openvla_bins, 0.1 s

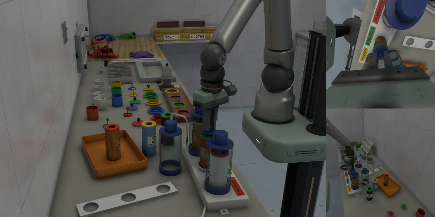R 148 55 1132, 0 93 37, -79 22 -56, 16. Base. Camera 660, 0 -93 -37

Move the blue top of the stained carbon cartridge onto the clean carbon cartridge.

122 118 129 128 131 129 19 128 128 128
